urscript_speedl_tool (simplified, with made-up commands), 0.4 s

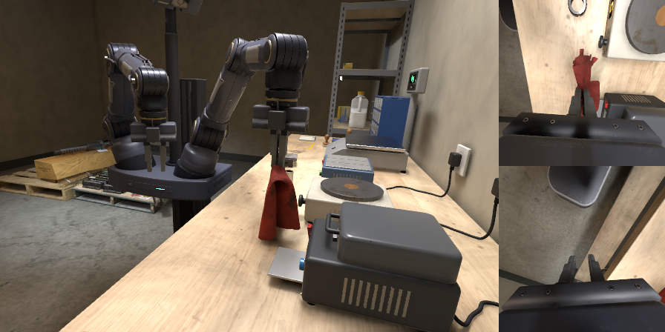R -247 219 746, 0 100 0, 98 0 21, 24. L 67 155 595, 0 100 0, 95 0 -32, 4. Camera 321, 1 27 96, 100 -3 0

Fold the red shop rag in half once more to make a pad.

right: speedl(in_tool([0.000, 0.000, 0.000, 0.00, 0.00, 0.00]), a=5)
right: rq_move(200)
left: speedl(in_tool([-0.002, 0.022, -0.010, 0.00, 0.00, 0.00]), a=5)
left: rq_move(241)
